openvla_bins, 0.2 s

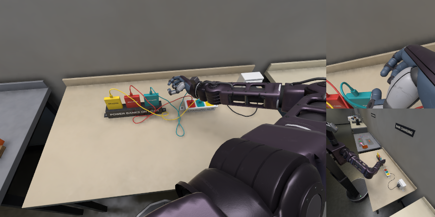R 18 -85 641, -88 27 38, 4 -76 64, 13, tips 14 21 90, 14 57 91, 5 37 62, -9 34 56, -18 33 50. Base. Head -38 53. Camera 629, 0 -60 -80

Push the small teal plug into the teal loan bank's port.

130 124 115 129 135 123 42 128 128 128 128 128 128 128 128 128 128 128 128 128 128 128 128 128 128 128 128
